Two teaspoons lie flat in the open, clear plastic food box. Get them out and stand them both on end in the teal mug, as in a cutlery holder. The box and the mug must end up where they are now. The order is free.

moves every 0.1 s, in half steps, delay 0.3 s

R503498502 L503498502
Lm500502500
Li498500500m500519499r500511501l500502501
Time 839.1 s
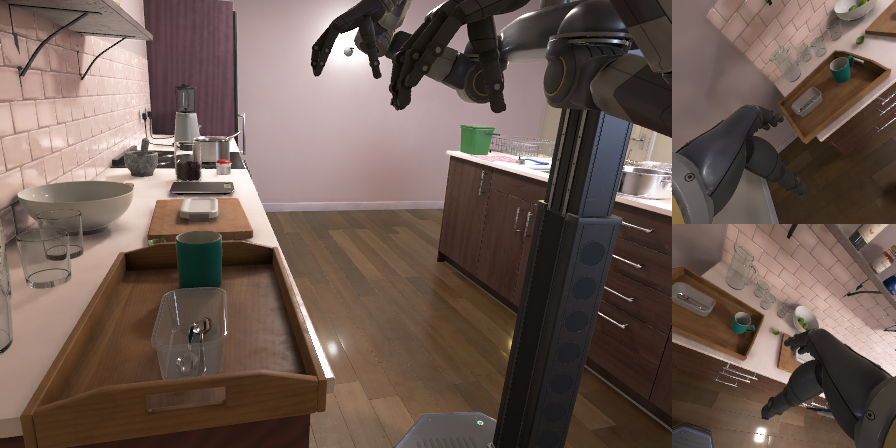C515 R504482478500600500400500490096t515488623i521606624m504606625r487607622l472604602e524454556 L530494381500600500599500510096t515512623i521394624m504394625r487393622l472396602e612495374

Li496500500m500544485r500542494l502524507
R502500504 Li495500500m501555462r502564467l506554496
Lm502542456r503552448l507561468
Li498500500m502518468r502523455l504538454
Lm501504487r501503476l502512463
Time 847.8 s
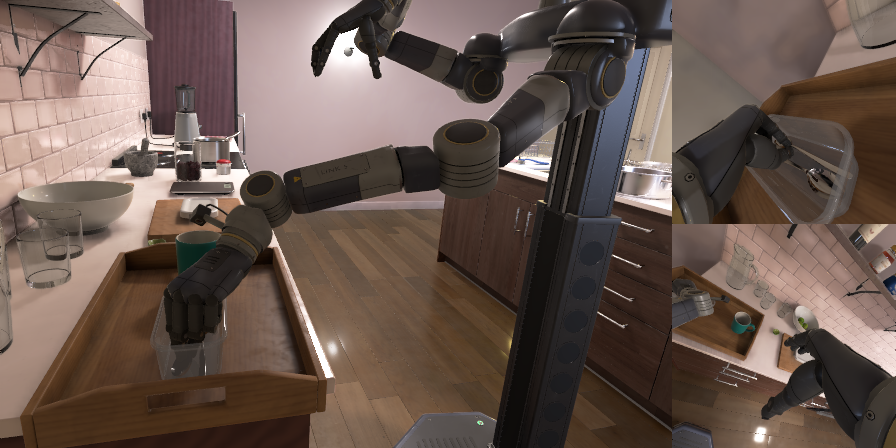C515 R504483478500600500401500490096t515488623i521606624m504606625r487607622l472604602e524454556 L453576378491597477546525585000t515460624i516447626m506455564r490458558l478459553e548514411

L505450504m500501503r500500502
R503498502 L505444506r500500502l501501502
L505442506
L504450505
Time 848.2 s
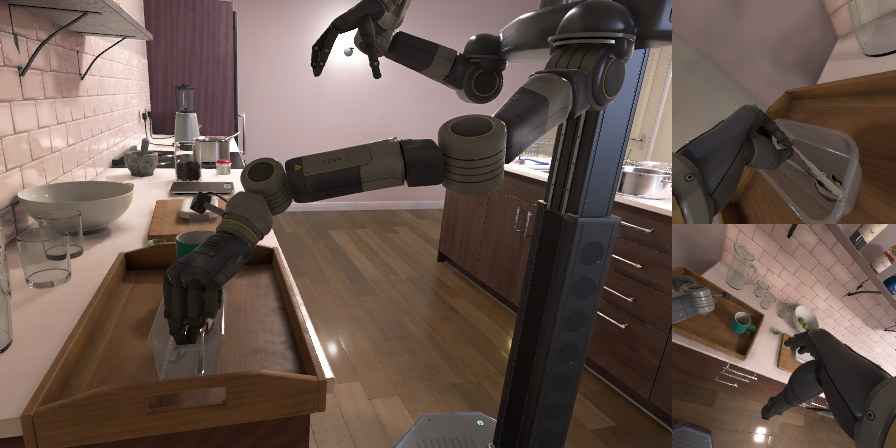C515 R504483478500600500401500490096t515488623i521606624m504606625r487607622l472604602e524454556 L453569378491597477546525585000t515460624i517447625m506456566r490458559l478459553e549511407

L504462505
L502476504
L503488502
hold
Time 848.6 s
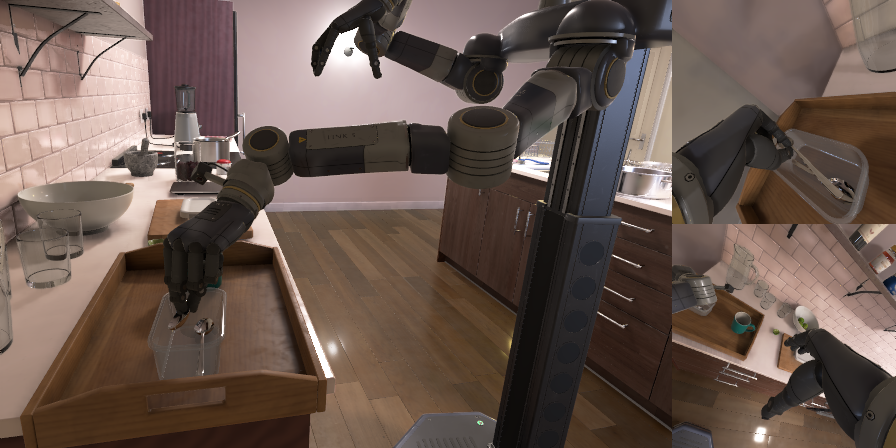C515 R504482478500600500401500490096t515488623i521606624m504606625r487607622l472604602e524454556 L453559379491597477546525585000t515460624i517447625m506456567r490458560l479460555e550509404

hold
hold
L493486520493506500500
L483474538483512499500
L477462553476516499500t501496499i500503499e476482522
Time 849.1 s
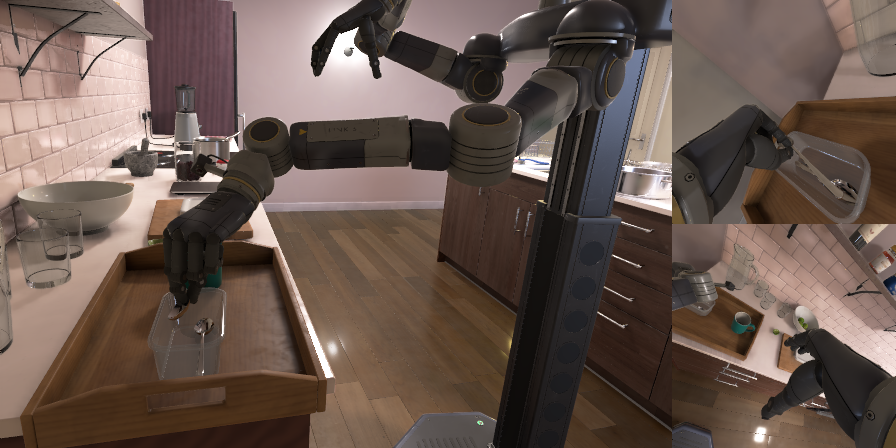C515 R504482478500600500401500490096t515488623i521606624m504606625r487607622l472604602e524454556 L454557379491597477546525585000t515460624i517447625m506456567r490458560l479460555e550508403

L474458560471518498500
L471456564470520500500
L471460564471520498500
L470462562471520498500
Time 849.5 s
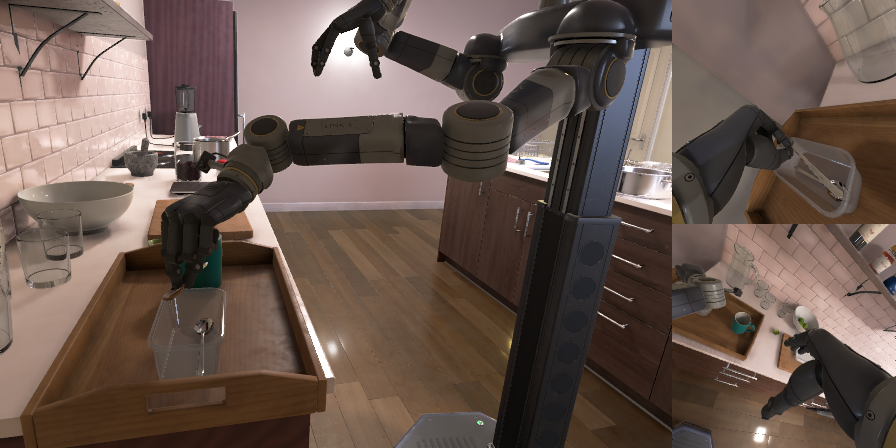C515 R504482478500600500401500490096t515488623i521606624m504606625r487607622l472604602e524454556 L449551387489593465554536576000t515460624i517447625m506456567r490458560l479460555e546505407

L471468561470520500500
L472474559470520500500
L472478559471520498500e475488542
L471484561471520498500e477488546
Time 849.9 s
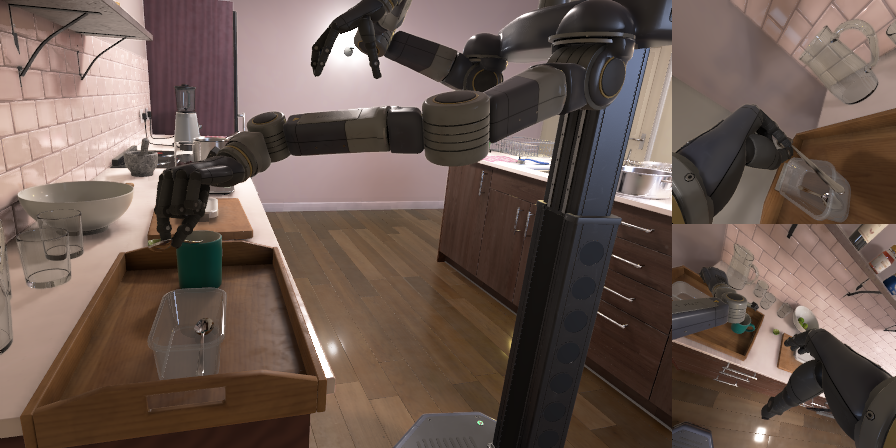C515 R504483478500600500401500490096t515488623i521606624m504606625r487607622l472604602e524454556 L442543400483583447565550557000t515460624i516447625m506456567r490458560l479460555e541502414

L472488559473520499500
L474490560472520501500
L475492559473520499500
L479492547478516499500
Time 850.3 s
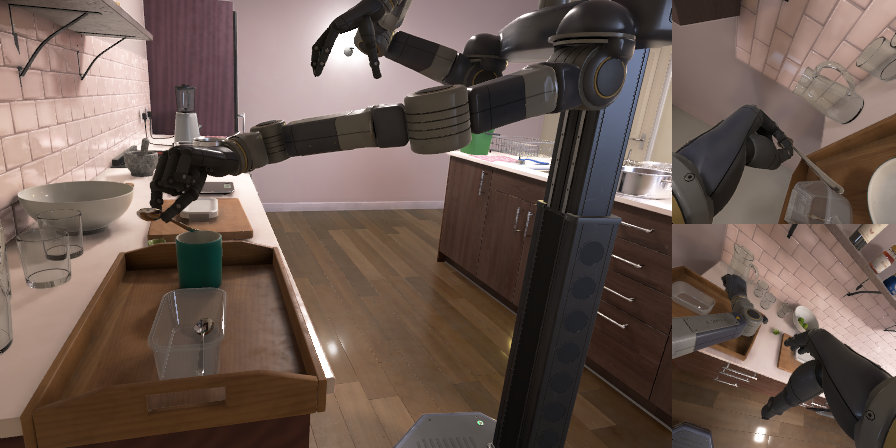C515 R504482479500600500401500490096t515488623i521606624m504606625r487607622l472604602e524454556 L434538412475570433573559534000t515460624i516447625m506456567r490458560l479460555e536500423

L487494530484510501500
L495498516492506501500
hold
hold
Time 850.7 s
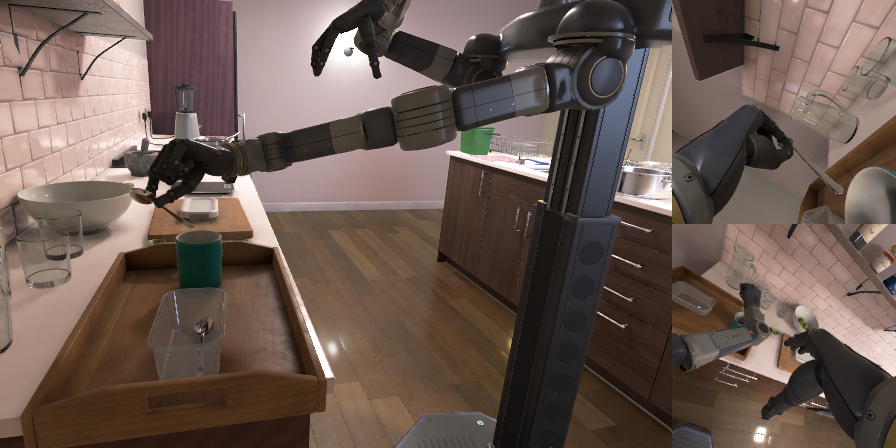C515 R504482479500600500401500490096t515488623i521606624m504606625r487607622l472604602e524454556 L428536423466557425576563513000t515460624i516447625m506456567r490458560l479460555e534501431

hold
hold
hold
L506498499
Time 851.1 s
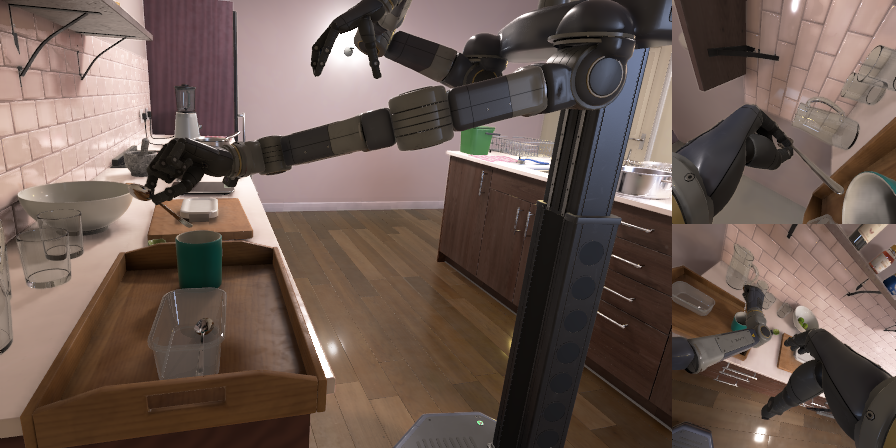C515 R504482479500600500401500490096t515488623i521606624m504606625r487607622l472604602e524454556 L427536424465555424576564510000t515460624i516447625m506456567r490458560l479460555e534501431

hold
L504498498
hold
hold
L510510507
